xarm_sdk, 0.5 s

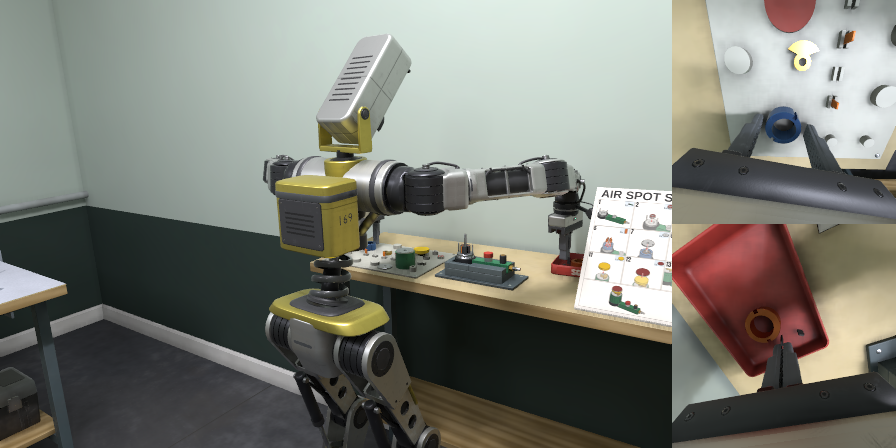R 574 -326 37, 0 0 -100, -100 8 0, 1. L 434 269 23, 0 0 -100, -99 13 0, 58. Base. Camera -975 -908 536, 71 67 -23, 67 -74 -6
right.set_servo_cartesian([574.5, -326.4, 36.9, 179.8, 0.2, -94.4])
right.set_gripper_position(10)
left.set_servo_cartesian([433.7, 269.1, 23.5, 179.7, 0.1, -97.7])
left.set_gripper_position(444)
base.move(0.0, 0.0, 0.0)

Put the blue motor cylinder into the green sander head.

right.set_servo_cartesian([574.0, -326.0, 23.4, 179.9, 0.2, -94.4])
right.set_gripper_position(0)
left.set_servo_cartesian([434.2, 269.3, 21.1, 179.8, 0.1, -97.6])
base.move(0.1, 0.1, 0.0)
